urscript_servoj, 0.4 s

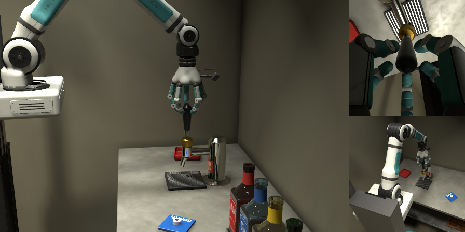R joints 4 28 104 0 48 168, 588 -33 276, 0 0 -100, -99 -14 0, 46, tips 0 -31 147, 29 -9 146, 18 25 146, -18 25 146, -29 -10 147. Torso joints 786. Camera 264 -1392 623, 19 95 -26, 98 -20 0
servoj([0.0643, 0.4845, 1.8108, 0.0007, 0.8451, 2.9404])
rq_move(182)
set_thumb([0.000, -0.031, 0.147])
set_index([0.029, -0.009, 0.146])
set_middle([0.018, 0.025, 0.146])
set_ring([-0.018, 0.025, 0.146])
set_little([-0.029, -0.010, 0.147])
set_torso([0.786])

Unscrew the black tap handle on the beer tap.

servoj([0.0661, 0.4870, 1.8078, 0.0048, 0.8466, 2.9205])
rq_move(203)
set_thumb([0.000, -0.023, 0.147])
set_index([0.023, -0.008, 0.146])
set_middle([0.015, 0.019, 0.146])
set_ring([-0.014, 0.019, 0.146])
set_little([-0.022, -0.008, 0.147])
